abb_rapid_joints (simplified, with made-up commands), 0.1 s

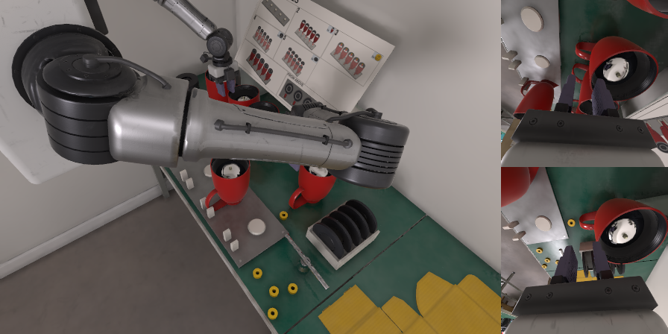R joints 73 33 -114 92 73 -58 -24, 487 -178 992, 0 1 -100, 100 1 0, 28. L joints 76 40 -118 88 86 -48 -40, 499 237 992, -3 -15 -99, 100 0 -3, 30. Torso joints 593. Base. Camera 22 -568 1691, 37 51 -78, 81 -59 0
T_ROB_R: MoveAbsJ [73.1,33.4,-113.8,91.8,72.7,-58.2,-24.2], v10, fine, tool0;
T_ROB_R: g_MoveTo 28.5;
T_ROB_L: MoveAbsJ [75.8,40.2,-117.8,88.4,86.0,-47.6,-40.3], v10, fine, tool0;
T_ROB_L: g_MoveTo 30.0;
Set_torso [593.1];
Set_base [0.0,0.0,0.0];

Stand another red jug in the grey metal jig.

T_ROB_R: MoveAbsJ [74.0,33.0,-114.5,87.4,75.8,-56.7,-28.9], v200, fine, tool0;
T_ROB_L: MoveAbsJ [75.7,39.3,-116.7,85.8,88.0,-48.3,-42.8], v150, fine, tool0;
